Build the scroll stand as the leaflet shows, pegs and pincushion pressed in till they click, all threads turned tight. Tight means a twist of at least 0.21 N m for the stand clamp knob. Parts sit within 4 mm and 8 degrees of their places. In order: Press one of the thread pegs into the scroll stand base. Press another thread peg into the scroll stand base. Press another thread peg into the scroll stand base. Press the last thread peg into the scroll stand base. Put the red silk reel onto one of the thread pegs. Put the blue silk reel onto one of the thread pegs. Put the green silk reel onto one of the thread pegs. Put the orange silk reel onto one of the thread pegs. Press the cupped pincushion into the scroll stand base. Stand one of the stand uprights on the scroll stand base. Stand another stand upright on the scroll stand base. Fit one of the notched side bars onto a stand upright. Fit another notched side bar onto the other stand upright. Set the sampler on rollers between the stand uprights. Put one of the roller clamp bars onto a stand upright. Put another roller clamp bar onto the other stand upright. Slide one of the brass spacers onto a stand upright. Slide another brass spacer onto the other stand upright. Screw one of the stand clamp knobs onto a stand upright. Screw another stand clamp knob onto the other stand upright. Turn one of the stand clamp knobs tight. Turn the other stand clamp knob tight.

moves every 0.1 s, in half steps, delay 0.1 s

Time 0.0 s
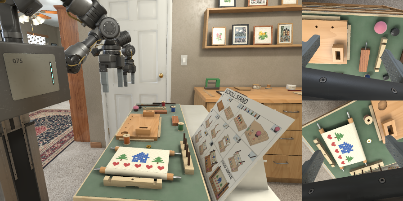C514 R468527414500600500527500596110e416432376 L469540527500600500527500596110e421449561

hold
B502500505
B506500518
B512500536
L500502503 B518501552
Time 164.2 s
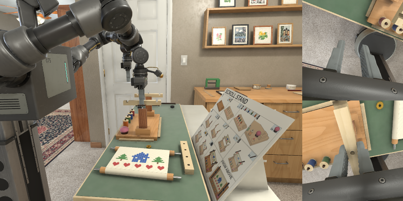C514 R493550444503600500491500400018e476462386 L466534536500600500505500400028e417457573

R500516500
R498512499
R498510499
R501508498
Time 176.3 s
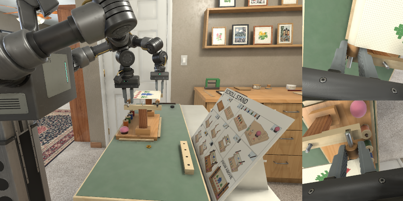C514 R477550450502598517400500509020e480468378 L517550504498598482400500509020e461467540

R500516500 L500516500
R497512500 L500512500
R499508502 L500506500
hold
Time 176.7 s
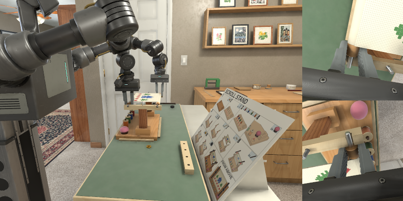C514 R477554450502598517400500509020e481470379 L517554504498598482400499509020e462469540

R498500499
hold
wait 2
R500500500500500500511 L500500500500500500511
hold
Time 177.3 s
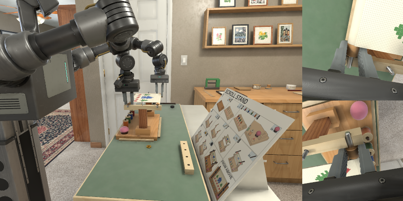C514 R477554450502598518400500509020e481470379 L517554504498598482400500509020e462469541

hold
hold
hold
hold
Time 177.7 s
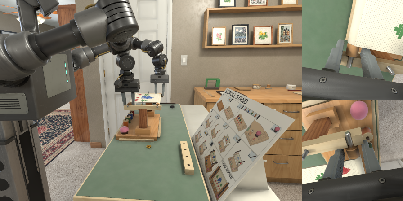C514 R477554450502598518400500509031e481471379 L517554504498598482400500509031e462469541

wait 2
R500490497 L499490502
R498478496 L500478503
R498462493 L501460506
R497454487 L501450511501498498500
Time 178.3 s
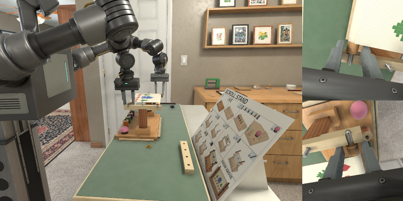C514 R477551450502598518400500509031e480469378 L517551504498598482400500509031e461468541

R499464476500498500500 L503452531501488498500
R500482463498492499500 L506464555503474497505
R500494435496486499500e496484445 L509490570502466494500
R502492410494482498500 L513514576501464493500
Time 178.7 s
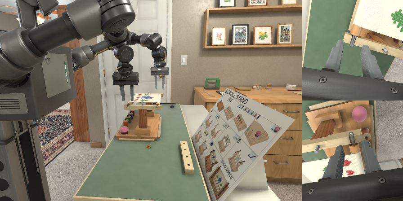C514 R477545444502598517400501506031e479465373 L518543512502599483400502497032e458463542

R501488389494480498500 L513530576501462493500
R499488382494478498500 L512532573501462493500
R501488381494476498500 L512532573501462493500
R501488381493476499500e471488398 L511534574499462492500
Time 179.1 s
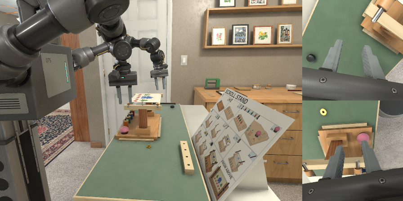C514 R477543421502599514400503491031e477462354 L521549528511598485405507471036e454468552

R502488382493476499500e462484398 L511534577498464493500
R501486383493476499500e449474402 L511534577496464492500
R499486382493476499500e444478404 L511534574496464492500
R501488381494476498500e442486407 L511534574495462491500
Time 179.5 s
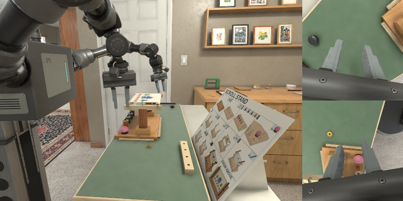C514 R477541397501600510404503473031e469459333 L523556544520597487416510446036e450475560

R501488381493478499500e437484411 L511532574495462491500
R501488381493478499500e432486420 L513532576495464491500
R500486385493476499500e428484427 L511534574493464489500
R501486383493476499500e430494431 L511534577492464491500
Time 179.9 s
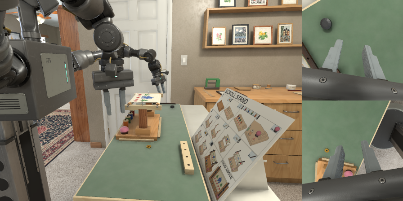C514 R477538372501600506409503458031e456456314 L526563559529595490434512426036e445482566

R502488382493478499500e429498438 L510532576491464489500
R502488385493478499500e431500445 L511532574491464489500
R502488395494480501500e442504454 L511532574491464489500
R500490409494482501500 L514532574491466489500
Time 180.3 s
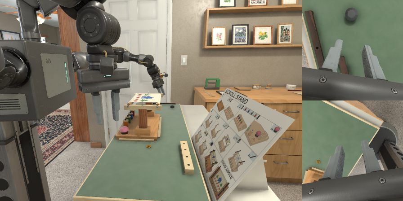C514 R477536349500600502418502443031e441455300 L528570575538592492456510411036e442490571

R501494433494486501500 L513534576489466488500
R502496457496492499500 L511534574488466490500
R503496481 L509530567488470490500
L509524555489476491500
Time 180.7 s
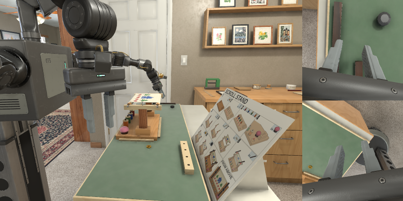C514 R477535336500600500423500436031e434458294 L531577590545589494480504402036e442498572

L506516539492482494500
L505510522497490495500
L502504510500496497500
L499502504500498500500
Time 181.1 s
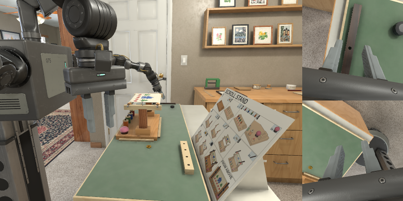C514 R477534336500600500423500436031e433458293 L532580598550587495491500400036e442503572

hold
hold
L501514498
L503530497
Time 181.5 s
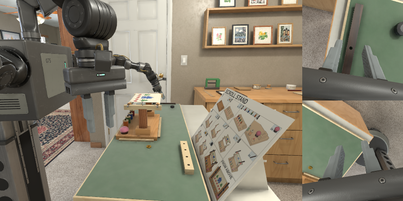C514 R477534336500600500423500436031e433458294 L532580598550587496491500400036e443503572

L503542497
L500544500
L500534500
L500520500
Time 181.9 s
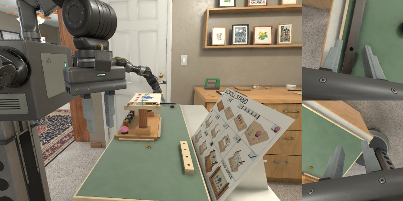C514 R477534336500600500423500436031e433458294 L532589598549587495491500400036e444508570

L498508499
L498502499
hold
L500500500500500500464
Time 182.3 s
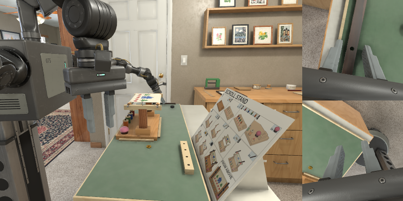C514 R477534336500600500423500436031e434458294 L532590597550587496491500400036e445510570

hold
hold
L500500500
hold
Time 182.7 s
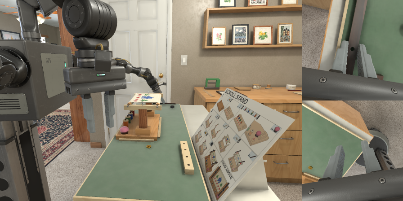C514 R477534336500600500423500436031e434458294 L532590597550587496491500400017e445510570

hold
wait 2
L498476493
L494452482
L484438453
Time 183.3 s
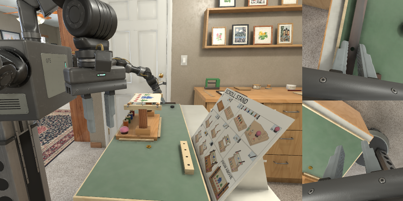C514 R477534336500600500423500436031e433458294 L532587597550587496491500400017e444509571

L473438426
L469436412
L469436409
L470438408e462462518
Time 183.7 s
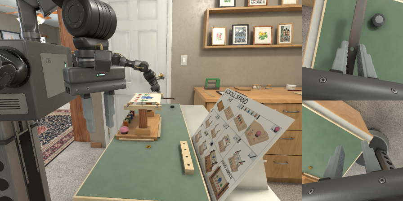C514 R477534336500600500423500436031e434458294 L527575582550586496492500400017e433500578

L470438408
L469440409500500500500
L469440409
L469438409
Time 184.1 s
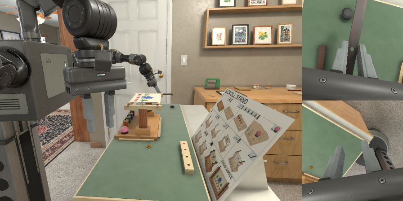C514 R477534336500600500423500436031e434458294 L520562563551586496492501400017e427493581

L472440409
L470440408
L470440408e517456483
L470446405
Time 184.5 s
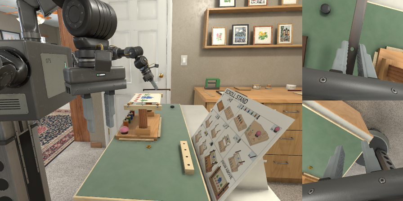C514 R477534336500600500423500436031e434458294 L514549544551586496492501400017e427487580

L470452402
L468464401
L468470398e542452459
L466478394e544436448
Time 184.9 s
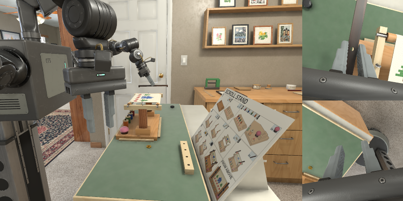C514 R477534336500600500423500436031e434458294 L507540524551586496492501400017e433478574

L467486397e544436441
L471506416
L481520442
L490520471
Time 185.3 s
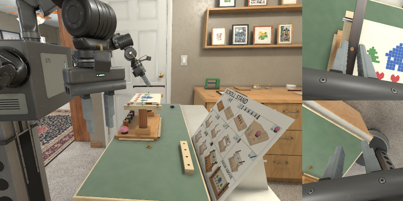C514 R477535336500600500423500436031e434458294 L501539505550586497492501400017e442467563

hold
hold
hold
hold
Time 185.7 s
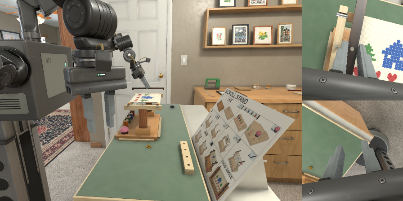C514 R477534336500600500423500436031e434458294 L500541503550586496492500400017e445467561

hold
R500500500
hold
hold
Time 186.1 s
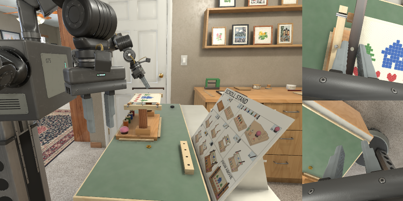C514 R477534336500600500423500436031e434458294 L500541503550587496492500400017e445467561

hold
L499502504
L499504510
L502504517
L502504523498498499500
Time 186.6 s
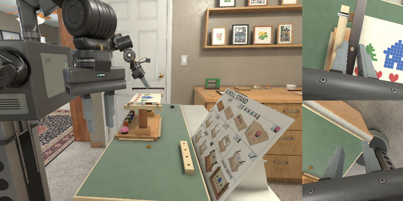C514 R477534336500600500423500436031e433458294 L500541504550587496492500400017e444468562

L499506526
L501506524
L502504520
L501504514
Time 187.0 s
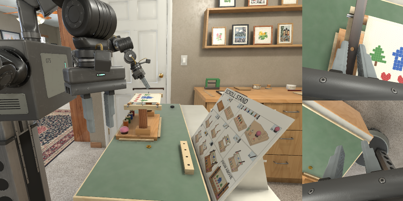C514 R477534336500600500423500436031e433458294 L501542509551586496492500400017e441471565

L499510507
L499516502
L498516499
L500514500
